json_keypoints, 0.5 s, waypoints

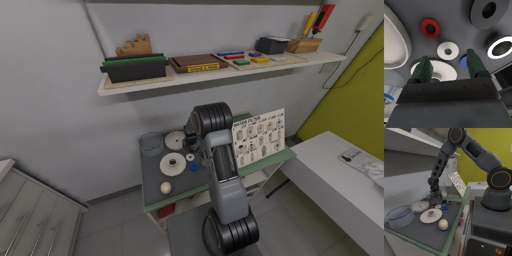R 500 -26 67, -1 -1 -100, -76 -65 1, 73. Base. Camera 19 139 744, 69 -25 -68, -33 -94 0
{"arm": {"points": [500.7, -25.2, 186.8, 535.6, 4.3, 66.4, 464.5, -56.3, 67.2]}, "base": [0.0, 0.0, 0.000]}

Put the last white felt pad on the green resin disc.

{"arm": {"points": [498.6, -23.2, 139.8, 534.1, 6.8, 19.7, 462.2, -52.8, 19.8]}, "base": [0.2, 0.0, 0.000]}
